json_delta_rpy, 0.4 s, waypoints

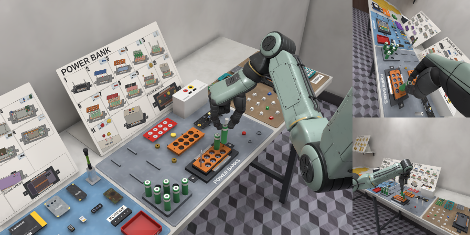R 521 -105 959, 0 2 -100, 58 81 1, 4, tips 19 39 149, 21 71 150, 8 54 76, -13 51 67. Base. Camera -53 497 1665, 62 -46 -64, -62 -79 -3

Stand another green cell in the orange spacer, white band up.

{"arm": {"position": {"x": 0.3, "y": -0.7, "z": -13.2}, "rotation": {"roll": -0.5, "pitch": -0.1, "yaw": 0.0}, "grip": 0.00, "thumb": {"thumb_x": 1.2, "thumb_y": 12.2, "thumb_z": -3.3}, "index": {"index_x": 1.8, "index_y": -11.3, "index_z": -3.7}, "middle": {"middle_x": 0.0, "middle_y": -0.5, "middle_z": 0.4}, "ring": {"ring_x": 0.0, "ring_y": -0.2, "ring_z": 0.3}}}
